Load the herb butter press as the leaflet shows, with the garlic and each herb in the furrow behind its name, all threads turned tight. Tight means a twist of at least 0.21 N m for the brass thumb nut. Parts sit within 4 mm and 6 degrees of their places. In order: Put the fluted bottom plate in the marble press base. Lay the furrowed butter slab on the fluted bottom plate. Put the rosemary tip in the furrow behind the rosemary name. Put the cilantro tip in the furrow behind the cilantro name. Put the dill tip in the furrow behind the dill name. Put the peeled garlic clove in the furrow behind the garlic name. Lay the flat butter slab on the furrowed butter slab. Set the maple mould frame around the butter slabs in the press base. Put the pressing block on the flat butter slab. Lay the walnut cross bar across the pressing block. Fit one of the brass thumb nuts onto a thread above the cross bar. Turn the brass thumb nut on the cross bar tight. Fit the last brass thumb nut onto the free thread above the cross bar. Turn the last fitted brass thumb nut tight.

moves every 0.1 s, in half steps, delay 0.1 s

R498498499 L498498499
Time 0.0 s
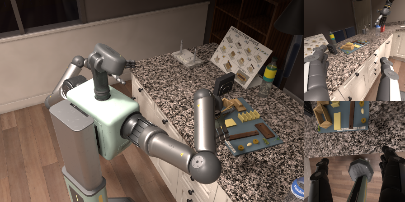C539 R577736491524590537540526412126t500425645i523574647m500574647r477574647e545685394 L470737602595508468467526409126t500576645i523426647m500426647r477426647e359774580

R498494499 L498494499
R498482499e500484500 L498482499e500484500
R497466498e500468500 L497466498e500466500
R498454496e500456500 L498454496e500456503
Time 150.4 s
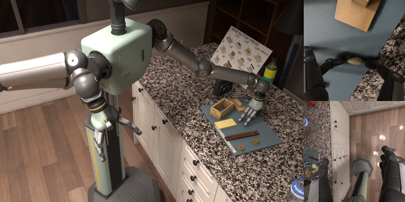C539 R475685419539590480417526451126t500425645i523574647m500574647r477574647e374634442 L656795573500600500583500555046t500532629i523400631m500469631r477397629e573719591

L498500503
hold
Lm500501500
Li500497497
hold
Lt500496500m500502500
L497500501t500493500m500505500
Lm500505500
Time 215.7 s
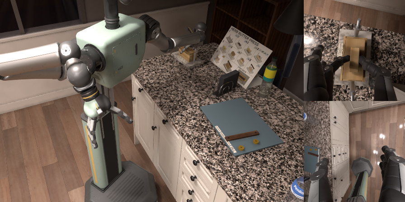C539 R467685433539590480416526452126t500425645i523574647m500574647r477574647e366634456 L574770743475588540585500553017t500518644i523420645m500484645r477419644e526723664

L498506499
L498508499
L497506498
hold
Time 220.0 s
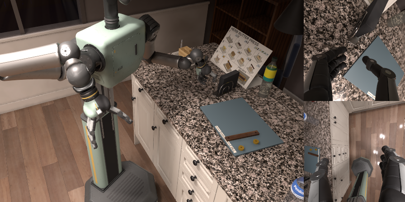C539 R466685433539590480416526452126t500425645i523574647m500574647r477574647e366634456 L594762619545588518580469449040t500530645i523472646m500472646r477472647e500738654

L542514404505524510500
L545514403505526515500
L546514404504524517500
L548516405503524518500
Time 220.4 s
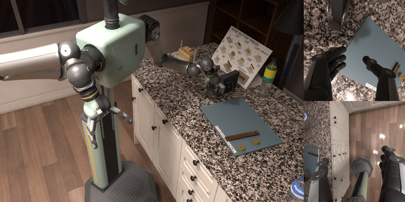C539 R467685433539590480416526452126t500425645i523574647m500574647r477574647e366634456 L603766597539591514572479433041t500530645i523472646m500471646r477471647e518740646

L546518408504524519500
L547518407503526521500
L548516410502526520500
L549516408500526519500
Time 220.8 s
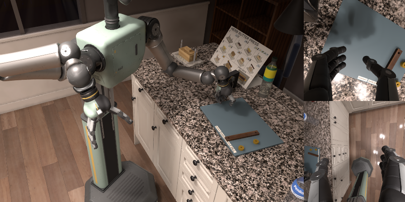C539 R467685433539590480416526452126t500425645i523574647m500574647r477574647e366634456 L615771574526596511558493419041t500530645i523472646m500471646r477471647e535743619

L549518408500526519500
L549518408500524519500
L548518409498524518500
L547518411498526518500
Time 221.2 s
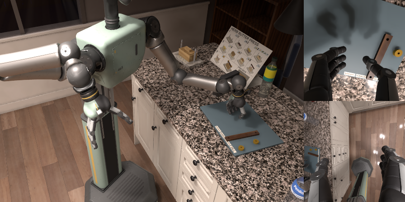C539 R467685433539590480416526452126t500425645i523574647m500574647r477574647e366634456 L626775552513599507542501409041t500530645i523472646m500471646r477471647e546737594

L545518415498524515500
L537516431497520512500
L523516456497514508500
L511514479498508503500
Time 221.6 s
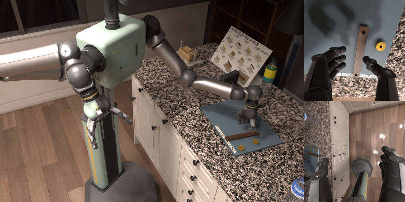C539 R467685433539590480416526452126t500425645i523574647m500574647r477574647e366634456 L634779537504600505528504404041t500530645i523472646m500471646r477471647e553727579

L503506495
hold
L500498504
hold
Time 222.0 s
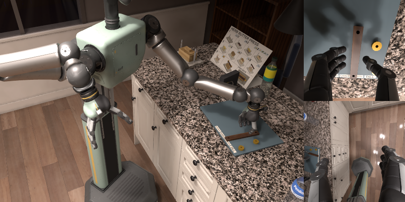C539 R466685433539590480416526452126t500425645i523574647m500574647r477574647e366635456 L635780535503600504526503403041t500530645i523472646m500471646r477471647e554724575

hold
hold
L498500506
hold
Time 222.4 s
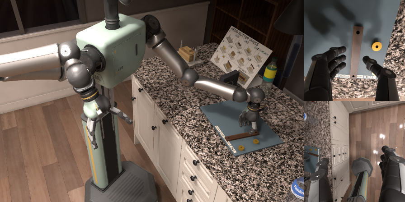C539 R467685433539590480416526452126t500425645i523574647m500574647r477574647e366634456 L635780535503600504526503403041t500530645i523472646m500471646r477471647e554724575

hold
hold
hold
L500510500499500502500
L498524496
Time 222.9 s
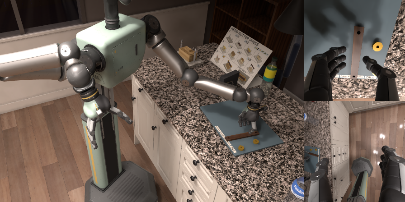C539 R466685433539590480416526452126t500425645i523574647m500574647r477574647e366634456 L635781536503600504526503403041t500530645i523472646m500471646r477471647e554725576

L496536495500502500500
L498540496500502500500
L498534499
L497524501
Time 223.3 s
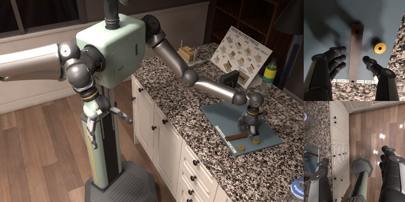C539 R466685433539590480416526452126t500425645i523574647m500574647r477574647e366634456 L634789534502600504525503403041t500530645i523472646m500471646r477471647e554723573

hold
L498502503
hold
hold
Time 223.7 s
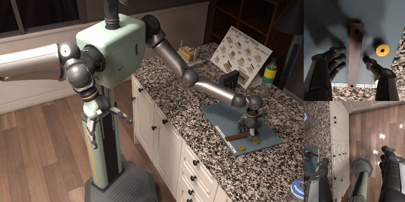C539 R466685433539590480416526452126t500425645i523574647m500574647r477574647e366634456 L634791534502600504525503403041t500530645i523472646m500471646r477471647e554723573

L499500502t500497500i500503500m500503500r500503500
Lt500493500i500506500m500506500r500507500
Lt500490500i500509500m500509500r500510500
L500498504t500498500i500501500m500501500r500501500
Lt500491498i500504499m500504499r500504499
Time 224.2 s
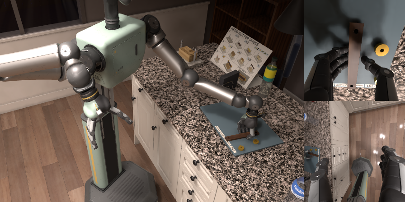C539 R466685433539590480416526452126t500425645i523574647m500574647r477574647e366634456 L634791534502600504525503403029t500524645i523478646m500478646r477478647e554723573

Lt500484495i500508498m500508498r500508498
Lt500480492i500511497m500511497r500511497
Lt500483493r500510497
Lt500483493i500511497m500510497r500511497
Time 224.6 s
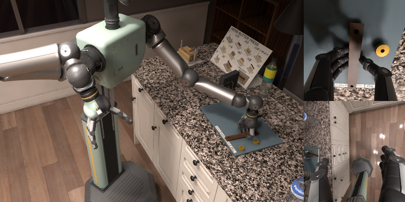C539 R467685433539590480416526452126t500425645i523574647m500574647r477574647e366634456 L634791534502600504525503403023t500520644i523479646m500480646r477480646e554723573

hold
L498494503
L498486503
L498472503
L497456505
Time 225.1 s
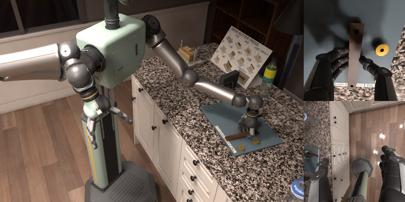C539 R467685433539590480416526452126t500425645i523574647m500574647r477574647e366634456 L634789534502600504525503403023t500520644i523480646m500480646r477480646e554724573

L486438522500500496500
L471432546500500493500
L452452569499500487500
L439474585498500485500
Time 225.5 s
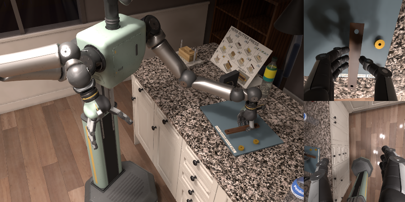C539 R467685433539590481416526452126t500425645i523574647m500574647r477574647e366634456 L630777540507600504525502403023t500520644i523480646m500480646r477480646e548733585

L431488594496502483500e426568598
L433490595496502483500e421556595
L435490591498500485500e423542588
L437490593498498485500
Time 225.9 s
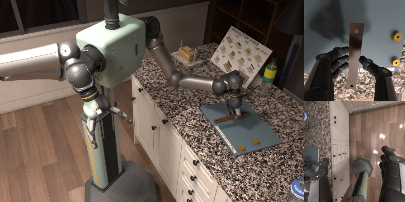C539 R466685433539590480416526452126t500425645i523574647m500574647r477574647e366634456 L616773559520598501524496403023t500520644i523480646m500480646r477480646e531746606

L437492593498498485500
L438490594500496486500
L442490596501494487500
L446490596500490488500
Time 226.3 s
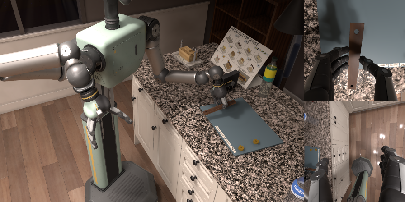C539 R466685433539590480416526452126t500425645i523574647m500574647r477574647e366634456 L604772577530595500525492404023t500520644i523480646m500480646r477480646e517750620

L447490599499488490500
L451490599501486491500
L454490599502482494500
L456490603502480494500
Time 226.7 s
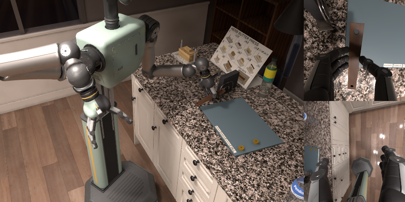C539 R466685433539590480416526452126t500425645i523574647m500574647r477574647e366634456 L593769598538592503533489406023t500520644i523480646m500480646r477480646e498749631

L461490603500478496500
L464490602500474496500
L467490605502472497500
L469490608504470498500
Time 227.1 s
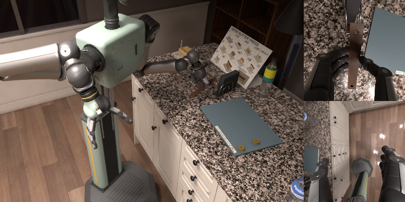C539 R466685433539590480416526452126t500425645i523574647m500574647r477574647e366634456 L584767623541591511550487414023t500520644i523480646m500480646r477480646e481748631

L473490606501468498500
L475490607498466499500
L476490605496466500500
L477488608496466500500
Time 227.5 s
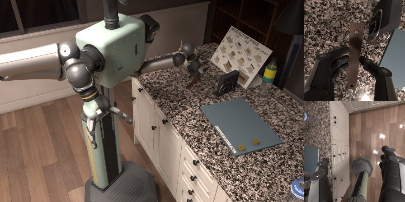C539 R466685433539590480416526452126t500425645i523574647m500574647r477574647e366634456 L578764643539590519566487426023t500520644i523480646m500480646r477480646e478748629

L479488608493464500500
L481488609490464501500
L482488607489464502500
L484488601489464502500
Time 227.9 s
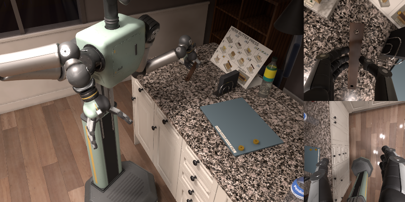C539 R466685433539590480416526452126t500425645i523574647m500574647r477574647e366634456 L573762667534591523583483447023t500520644i523480646m500480646r477480646e484749628

L487488596489466502500
L488486594486466503500
L487486591485466505500
L490488586487466506500
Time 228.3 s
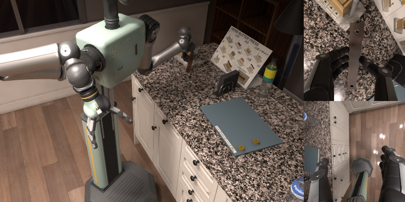C539 R466685433539590480416526452126t500425645i523574647m500574647r477574647e366634456 L570759688526594522594481473023t500520644i523480646m500480646r477480646e494747638

L492486585486466508500e557484529
L493486583486468508500e574492502
L493490578486468508500e581488499
L493490578487468509500e581478511
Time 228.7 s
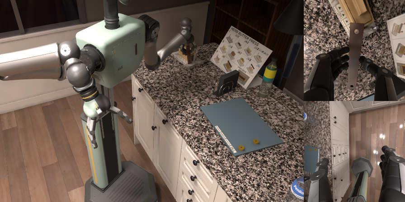C539 R466685433539590480416526452126t500425645i523574647m500574647r477574647e366634456 L568757707515598516599484499023t500520644i523480646m500480646r477480646e507743644

L492488580487466509500e580468522
L493488578489466510500e558456544
L493488578489466510500
L492488580491468511500
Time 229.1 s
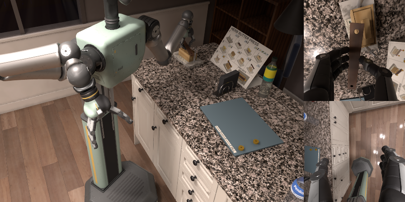C539 R467685433539590480416526452126t500425645i523574647m500574647r477574647e366634456 L567755724505600508596493526023t500520644i523480646m500480646r477480646e523736650

L490488579493468512500
L491492570494470510500
L494508546496480507500
L498522522500490504500
